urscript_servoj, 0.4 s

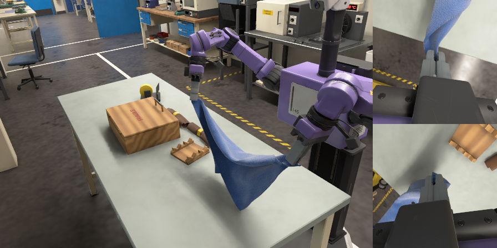R joints 146 45 57 92 -28 -92 103, 546 -205 1173, 32 20 -93, -55 -76 -35, 4. L joints 140 58 63 92 -27 -101 -25, 535 277 1159, 27 -28 -92, -96 -7 -26, 5. Torso joints 705. Base. Camera 1082 708 1644, -42 -77 -48, -86 51 -8
servoj([2.5458, 0.7799, 0.9877, 1.6024, -0.4910, -1.6086, 1.8032]) # right
rq_move(244) # right
servoj([2.4439, 1.0101, 1.1000, 1.6000, -0.4744, -1.7648, -0.4357]) # left
rq_move(240) # left
set_torso([0.705])
set_base([0.000, 0.000, 0.0000])

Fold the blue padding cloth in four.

servoj([2.5767, 0.8597, 0.9419, 1.7845, -0.4909, -1.6112, 1.8133]) # right
rq_move(255) # right
servoj([2.4701, 1.1279, 1.0379, 1.8308, -0.5021, -1.7902, -0.3478]) # left
rq_move(236) # left
set_base([0.000, 0.000, -0.0004])
